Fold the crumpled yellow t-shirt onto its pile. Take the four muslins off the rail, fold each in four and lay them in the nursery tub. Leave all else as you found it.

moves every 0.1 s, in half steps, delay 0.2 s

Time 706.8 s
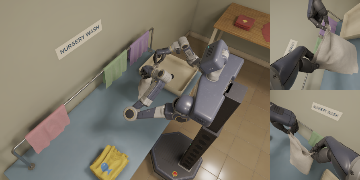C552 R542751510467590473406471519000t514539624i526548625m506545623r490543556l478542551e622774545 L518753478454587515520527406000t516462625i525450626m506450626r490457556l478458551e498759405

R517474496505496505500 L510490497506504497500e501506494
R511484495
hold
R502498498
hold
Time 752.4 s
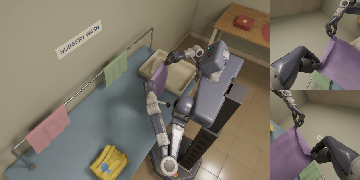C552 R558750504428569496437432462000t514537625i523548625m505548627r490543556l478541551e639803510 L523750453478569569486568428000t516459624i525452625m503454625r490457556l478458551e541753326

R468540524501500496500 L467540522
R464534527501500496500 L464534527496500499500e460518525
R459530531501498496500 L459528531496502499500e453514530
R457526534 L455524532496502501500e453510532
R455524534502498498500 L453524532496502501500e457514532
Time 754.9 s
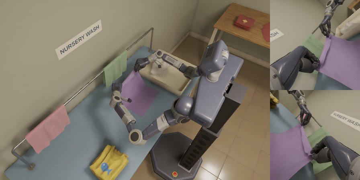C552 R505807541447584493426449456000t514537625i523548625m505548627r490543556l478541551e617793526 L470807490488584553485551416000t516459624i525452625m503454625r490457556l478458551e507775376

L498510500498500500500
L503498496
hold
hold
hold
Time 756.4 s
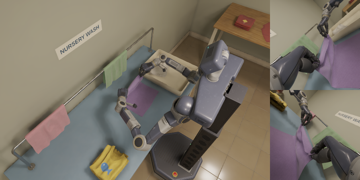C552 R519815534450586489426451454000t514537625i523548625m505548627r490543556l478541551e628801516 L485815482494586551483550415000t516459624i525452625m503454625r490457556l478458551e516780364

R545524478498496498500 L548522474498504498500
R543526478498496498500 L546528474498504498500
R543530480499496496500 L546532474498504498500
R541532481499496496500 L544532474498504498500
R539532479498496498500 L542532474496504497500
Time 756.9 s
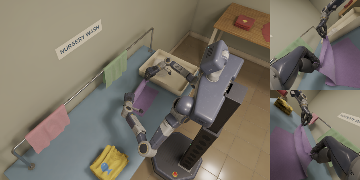C552 R531821528452586485427451453000t514537625i523548625m505549627r490543556l478541551e633806504 L498821474497586550481549415000t516459624i525452625m503454625r490457556l478458551e525784357

R539532479498494498500 L542534475496504497500
R539534479501494496500 L540536475498504498500
R537538481501496496500 L540536475498506498500
R533540480498496498500 L538538477496506499500
R531542482498496498500 L533542478496504499500e533516494
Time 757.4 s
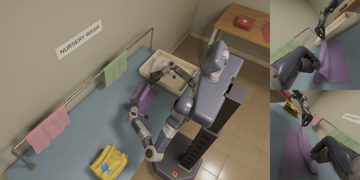C552 R542831522455587483428453450000t514537625i523548625m505549627r490543556l478541551e634809492 L510831468501587549479548415000t516459624i525452625m503454625r490457556l478458551e534787352

R528544484500496498500 L529546480e536520499
R524548487 L527550482
R520548489 L522548485500502500500
R511530493 L511530491
L505508497
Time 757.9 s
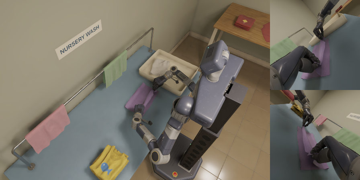C552 R549844518456588481429453448000t514537625i523548625m505549627r490543556l478541551e633810483 L518844462502588548477547415000t516459624i525452625m503454625r490457556l478458551e544792352

R502500500
hold
R500496500 L498496500
R489480509 L484480510500498500500
R475462517502502500500e512498542 L469462520
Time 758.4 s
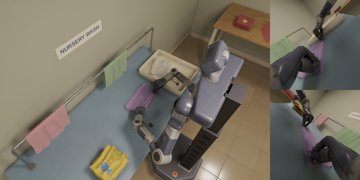C552 R550846517456588481429453448000t514537625i523548625m505549627r490543556l478541551e633810482 L519846462503588548476547415000t516459624i525452625m503454625r490457556l478458551e544792352

R467454520502504500500 L462454525500498502500
R467454522 L464454525
R467454522500502502500 L464454525500496502500
R467454522500504502500 L464454525e464486515
R466454524502504502500 L464454525502496502500
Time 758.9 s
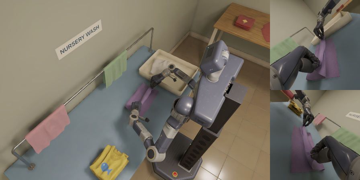C552 R541835523456588482428454449000t514537625i523548625m505549627r490543556l478541551e635808496 L509835469501588547478546414000t516459624i525452625m503454625r490457556l478458551e532788355

R466452524502504502500 L464454525
R466450524501504504500 L464450525504496503500
R466448526501504504500 L464446523504496503500
R466446526501506504500 L464444523504496503500
R464448525501506504500 L464448525504494503500
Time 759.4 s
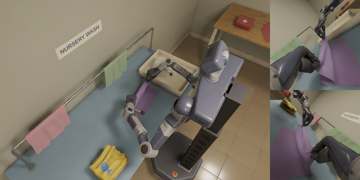C552 R531821530454587485427453451000t514537625i523548625m505549627r490543556l478541551e632804509 L498821476498587549480547414000t516459624i525452625m503454625r490457556l478458551e522782359

R462456525501504504500 L462456525504494503500
R462464529501506504500 L460464527504496503500
R459478531501506504500 L460478529502496502500
R455492530e473474537 L458492528501494504500
R453498530504504503500e469474536 L453498530
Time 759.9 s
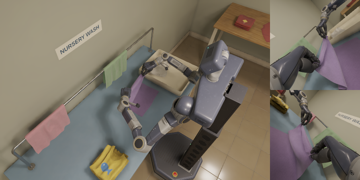C552 R519811538451586488426451454000t514537625i523548625m505549627r490543556l478541551e626798520 L487811484495586551482549415000t516459624i525452625m503454625r490457556l478458551e513777365

R451502532504504503500e462474529 L449500531501496504500
R447504531504504503500e456474526 L445504531501496504500
R448506529504504503500e455474522 L448506529501496504500
R469504518 L469502518
R493500505
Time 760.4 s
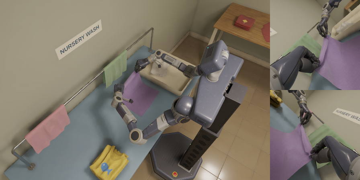C552 R505812546449586491425451455000t514537625i523548625m505548627r490543556l478541551e615791529 L472812493490585551484550415000t516459624i525452625m503454625r490457556l478458551e508776378

L503498496
R504498499502502500500
hold
R502500500
hold
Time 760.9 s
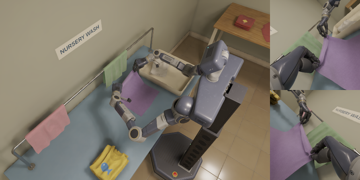C552 R503812547449585492425451455000t514537625i523548625m505549627r490543556l478541551e614791529 L471812494489585551484550415000t516459624i525452625m503454625r490457556l478458551e508776379

R509504495 L507504495
R524518485498498498500 L525516483498500498500
R538528477496498497500 L538528473499502496500
R542532475496498497500 L542532472499502496500
R542532475496498497500 L542532474497502495500
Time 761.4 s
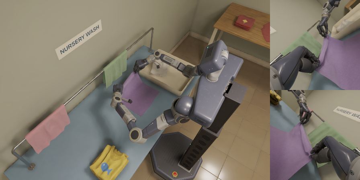C552 R508816545450586491425451456000t514537625i523548625m505549627r490543556l478541551e618794526 L475816491491586551485549414000t516459624i525452625m503454625r490457556l478458551e510779375

R540532475497496495500 L540532473497502495500
R540532475497496495500 L538532473499502496500
R542532475497498495500 L540532471499504494500
R542532475495498495500 L542532472497504494500
R542530475495496495500e521510479 L542532472495504493500
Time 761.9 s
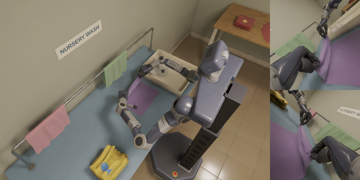C552 R519825538453587487424452455000t514537625i523548625m505549627r490543556l478541551e625800518 L486825483496587550485549414000t516459624i525452625m503454625r490457556l478458551e518784369

R540530475495496495500e521510481 L542530474495504493500e528518486
R540530475495496493500 L540530473497504494500e528518486
R542530475495496493500 L542530472497504494500e525512483
R542530475495496493500 L542530472495504493500e525510483
R542528475495496493500 L540530471495504491500e522508485
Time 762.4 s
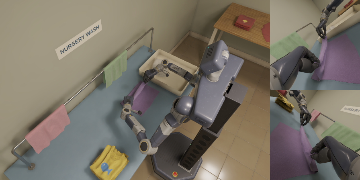C552 R530834531458589480424454455000t514537625i523548625m505548627r490543556l478541551e631804510 L498834476504588547485547413000t516459624i525452625m503454625r490457556l478458551e526788363

R542526475495496493500 L542528472495504491500e522506485
R542526474495494493500 L543526470495504493500
R542526472495494491500 L543524470495506493500
R542526472495496491500 L543524470495506493500
R542524474495496493500 L545524470495504493500
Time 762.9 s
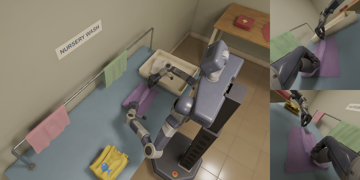C552 R541842523465590474423456454000t514537625i523548625m505549627r490543556l478541551e634807500 L510842468512590543484544412000t516459624i525452625m503454625r490457556l478458551e533790358

R536518477495496493500 L538520475495504493500
R520508489 L520510487
R506502497
R502500500500498500500
hold
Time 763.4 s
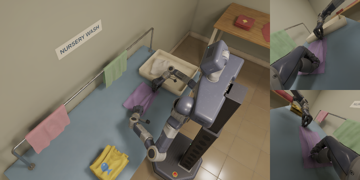C552 R549846518469590471422458454000t514537625i523548625m505548627r490543556l478541551e635808494 L517846463517590540484542411000t516459624i525452625m503454625r490457556l478458551e536790355

hold
hold
hold
R504498501t502518494i498492497m500492495r500500501 L501498496t500487495i496506497m503506496l500500501
R506498503t502505497i501504500m501504498r500498503l501499502 L501496494t499500499i499496501m503496499r500501504l501502502
R508496503t501489499i501519501m502520500r500499505l501498505 L501496492t499515501i500482502m502479501r500504505l500501504
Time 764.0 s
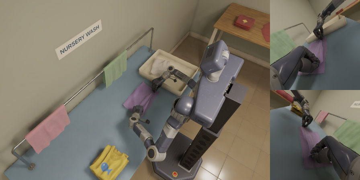C552 R549846518469590470422458453000t514537625i523548625m505549627r490543556l478541551e635808494 L517846463517590539484542411000t517458624i525452625m504453625r490457556l478458551e536790355

R508496503t501483500i502524501m501520500r500498505l501498507 L501496492t498522501i499477500m500478500r500502508l500502505
R508496501t500482501i500520500m500520500l500499506 L501496494t498520501i500483499m500478500r500501506
R506496501i499511499m500510499r500500502 L501496494t499510500i499489499m500489499l500500502
R506496501t500497500i499504499m500504499r500500502 L501496494r500500502l501500502
R506496501r500500502l500500501 L503496494
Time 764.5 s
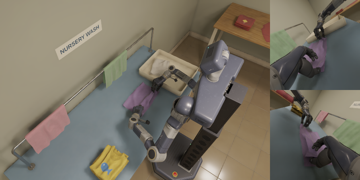C552 R550846519469590470422458453038t515520625i524573626m506573626r490541562l479539559e635808494 L517845461517590539484542411038t515480624i524428625m506426625r490460565l478461557e536789354

Rr500500502 L503498496l501500502
R504498501r500500502 Lm500501500
Ll500500501
hold
hold
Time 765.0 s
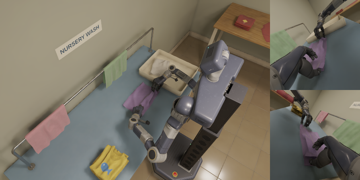C552 R551845520469590470422458453039t515520625i524574625m506574625r490541565l478539560e635808493 L517845460517590539484542411040t515481624i524426625m506426625r490460566l479461559e537789353

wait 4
R506488503 L499486494
R511476506 L496474485
R515470508 L497472481
R515472506 L497474481
R510484503 L498484488
R504494503 L501494496
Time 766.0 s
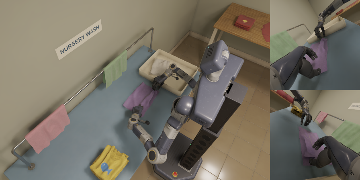C552 R553840521469590470422458453039t515520625i524574625m506574625r490541565l478539560e636808493 L516840457517590539484542411040t515481624i524426625m506426625r490460566l479461559e536786349

hold
hold
R476480483505498497500t500496500i500504500m500504500 L480484481498498500500t500504500i500496500m500495500e499494492
R450458467511494491500t500494500i500506500m500506500 L459468462496496499500t500511500i500489500m500488500
R441454460514492490500 L454466455496494499500
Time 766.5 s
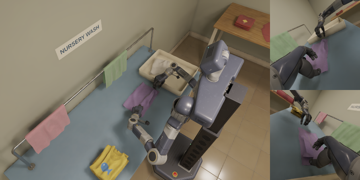C552 R553838521470591471422459453039t515520625i524574625m506574625r490541565l478539560e636808494 L515839456517590539484542411040t515481624i524426625m506426625r490460566l479461559e536785348

R441462460514492490500m500503500 L457470460496494499500
R441472460513494492500e482484556 L460478468494494499500
R441482462513494492500t500499500e474480557 L465486475494494499500
R439492461511492491500 L469494479494494497500
R435500459511492491500 L470496482494492497500
